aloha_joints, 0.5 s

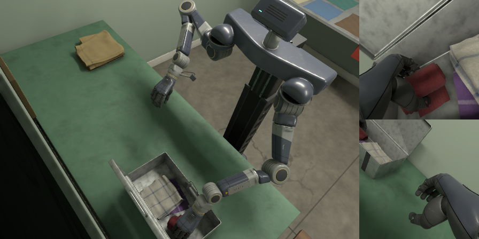R joints 97 92 -114 135 32 -29 55, 388 -243 1013, 24 9 -97, 93 26 26, 39, tips 15 20 124, 21 74 125, 4 74 126, -13 74 122, -27 77 109. L joints 40 45 -72 62 16 -41 37, 658 258 831, 17 2 -99, -98 -11 -17, 55, tips 15 -12 125, 21 -81 126, 4 -82 126, -12 -82 122, -28 -85 109. Torso joints 635. Base. Camera 934 405 2041, -43 -41 -80, -77 63 10
[0.706, 0.793, -1.252, 1.089, 0.287, -0.723, 0.652, 0.57, 0.015, -0.012, 0.125, 0.021, -0.081, 0.126, 0.004, -0.082, 0.126, -0.012, -0.082, 0.122, -0.028, -0.085, 0.109, 1.684, 1.599, -1.996, 2.351, 0.556, -0.500, 0.953, 0.41, 0.015, 0.020, 0.124, 0.021, 0.074, 0.125, 0.004, 0.074, 0.126, -0.013, 0.074, 0.122, -0.027, 0.077, 0.109, 0.635, 0.000, 0.000, 0.000]

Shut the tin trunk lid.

[0.711, 0.798, -1.252, 1.098, 0.313, -0.744, 0.637, 0.74, 0.015, -0.003, 0.125, 0.021, -0.091, 0.126, 0.004, -0.091, 0.126, -0.012, -0.091, 0.122, -0.027, -0.091, 0.108, 1.684, 1.599, -1.996, 2.351, 0.556, -0.500, 0.953, 0.40, 0.015, 0.020, 0.124, 0.021, 0.074, 0.125, 0.004, 0.073, 0.126, -0.013, 0.074, 0.122, -0.027, 0.076, 0.109, 0.635, 0.000, 0.000, 0.000]
